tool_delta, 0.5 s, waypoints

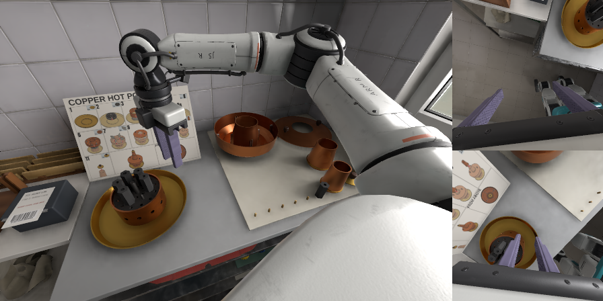R -147 320 349, -1 100 2, 75 2 -66, 37. L -390 238 -68, 0 100 0, 77 0 64, 128. Base. Head -40 40. Camera 1367, 0 64 77, 100 0 0

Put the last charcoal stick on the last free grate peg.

R633645536499500500500 L500500500500500500500 B500500500
